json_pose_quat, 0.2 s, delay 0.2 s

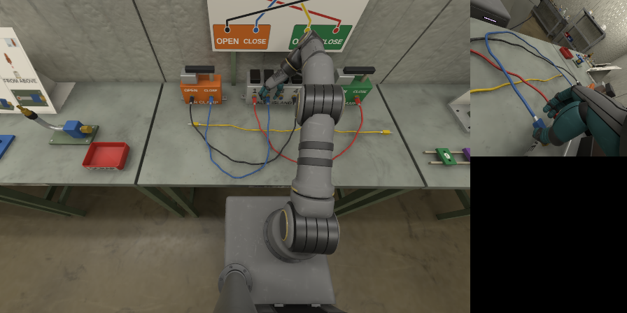R 553 21 75, 2 1 -100, -29 96 0, 29, tips 12 19 105, 17 61 105, 4 60 105. Base. Head 0 62. Camera 5 159 617, 47 0 -88, 0 -100 0
{"arm": {"position": [0.553, 0.021, 0.075], "rotation": [0.009, -0.145, 0.989, 0.003], "gripper": 0.029, "thumb": [0.012, 0.019, 0.105], "index": [0.017, 0.061, 0.105], "middle": [0.004, 0.060, 0.105]}, "base": [0.000, 0.000, 0.000], "head": [0.001, 1.083]}

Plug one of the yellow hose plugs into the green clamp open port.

{"arm": {"position": [0.501, -0.016, 0.108], "rotation": [-0.001, -0.010, 0.998, -0.056], "gripper": 0.028, "index": [0.017, 0.060, 0.105]}, "head": [0.000, 1.082]}
